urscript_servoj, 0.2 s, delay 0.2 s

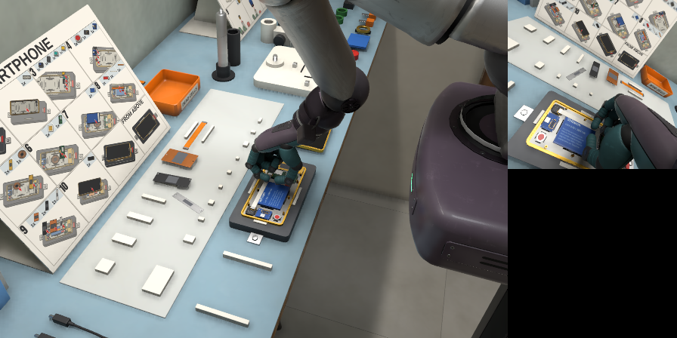R joints -3 70 -32 127 -38 -60 40, 385 -103 29, -5 13 -99, 100 -7 -6, 1, tips 18 35 106, 18 59 108, 7 43 74, -10 40 66, -22 39 59. Torso joints 855. Camera 189 556 674, 25 -71 -66, -94 -34 1
servoj([-0.0519, 1.2286, -0.5546, 2.2109, -0.6673, -1.0506, 0.7013])
rq_move(251)
set_thumb([0.018, 0.035, 0.106])
set_index([0.018, 0.059, 0.108])
set_middle([0.007, 0.043, 0.074])
set_ring([-0.010, 0.040, 0.066])
set_little([-0.022, 0.039, 0.059])
set_torso([0.855])

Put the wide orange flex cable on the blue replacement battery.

servoj([-0.0397, 1.2110, -0.5663, 2.1871, -0.7051, -1.0265, 0.7267])
rq_move(244)
set_thumb([0.018, 0.033, 0.106])
set_index([0.018, 0.061, 0.107])
set_little([-0.021, 0.040, 0.058])
